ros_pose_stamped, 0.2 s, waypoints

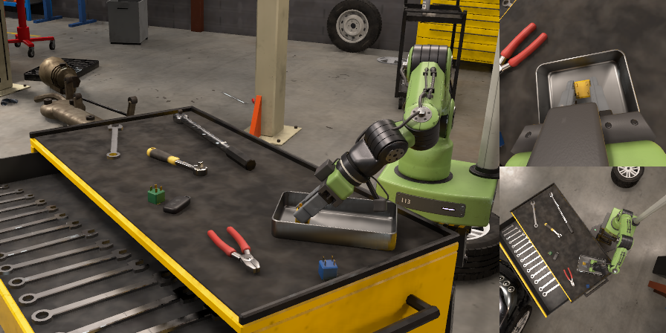R 527 -158 1090, 13 -66 -74, -98 -19 0, 27. Camera 1669 216 1655, -85 -37 -36, -41 91 2
pose: {position: {x: 0.5269, y: -0.1583, z: 1.0901}, orientation: {x: 0.722, y: -0.592, z: 0.275, w: 0.229}}
gripper: {position: 0.0267}

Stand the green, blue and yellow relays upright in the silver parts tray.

pose: {position: {x: 0.5274, y: -0.1592, z: 1.0873}, orientation: {x: 0.722, y: -0.592, z: 0.275, w: 0.229}}
gripper: {position: 0.0457}
